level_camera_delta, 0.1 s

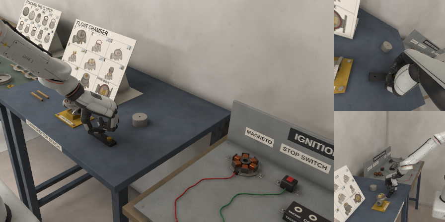R -205 691 1001, 0 100 -1, 95 1 31, 0, tips 24 56 155, 27 75 157, 9 61 101, -14 57 90, -30 56 81. Camera 717, 2 51 86, 100 -4 0

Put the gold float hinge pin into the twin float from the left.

R500492500t501505498i500497499m500500495r500500496l501501496
